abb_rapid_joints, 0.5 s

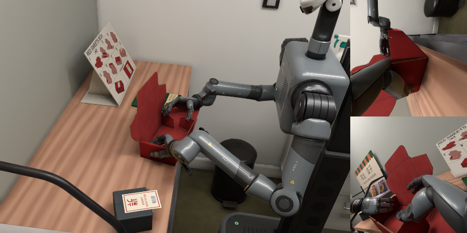R joints -11 26 -8 115 102 -36 -9, 497 -95 88, 10 96 -25, 95 -2 32, 68, tips 22 8 124, 28 92 125, 6 92 125, -17 98 120. L joints 1 25 -19 116 51 -51 -94, 563 112 40, 79 -11 -60, 14 99 1, 5, tips 16 -37 123, 25 -58 124, 6 -59 124, -14 -60 120. Torso joints 661. Base. Camera 389 1146 931, 8 -82 -56, -99 -14 6
T_ROB_R: MoveAbsJ [-10.9,26.2,-8.3,114.6,102.1,-35.6,-9.1], vmax, fine, tool0;
T_ROB_R: g_MoveTo 67.7;
T_ROB_R: Set_thumb [22.5,8.2,124.5];
T_ROB_R: Set_index [27.7,92.3,124.9];
T_ROB_R: Set_middle [5.6,92.4,124.6];
T_ROB_R: Set_ring [-17.2,98.1,120.3];
T_ROB_L: MoveAbsJ [1.2,25.3,-18.9,116.4,50.9,-51.0,-93.9], vmax, fine, tool0;
T_ROB_L: g_MoveTo 4.7;
T_ROB_L: Set_thumb [16.5,-37.5,122.6];
T_ROB_L: Set_index [24.5,-58.3,124.3];
T_ROB_L: Set_middle [5.6,-59.0,124.2];
T_ROB_L: Set_ring [-13.8,-60.1,120.3];
Set_torso [660.9];
Set_base [0.0,0.0,0.0];

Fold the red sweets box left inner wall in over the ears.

T_ROB_R: MoveAbsJ [-10.3,26.0,-9.0,112.4,102.0,-35.8,-8.2], vmax, fine, tool0;
T_ROB_R: g_MoveTo 73.9;
T_ROB_R: Set_thumb [16.6,1.9,123.5];
T_ROB_R: Set_index [27.6,92.4,124.9];
T_ROB_R: Set_middle [5.6,92.3,124.6];
T_ROB_R: Set_ring [-16.5,92.6,121.1];
T_ROB_L: MoveAbsJ [1.4,25.0,-19.3,113.1,52.8,-49.0,-97.1], vmax, fine, tool0;
T_ROB_L: g_MoveTo 0.0;
T_ROB_L: Set_thumb [17.9,-48.3,119.0];
T_ROB_L: Set_index [23.5,-50.0,122.2];
T_ROB_L: Set_middle [5.6,-54.7,123.1];
T_ROB_L: Set_ring [-13.8,-59.0,119.8];
Set_torso [659.1];
